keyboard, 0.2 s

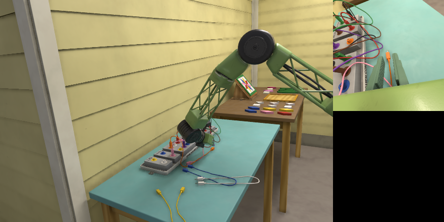R 196 529 1227, 51 57 64, 79 0 -62, 22. Base. Camera 1400, -2 26 97, 100 8 0

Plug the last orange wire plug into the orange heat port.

> d8 f14 w16
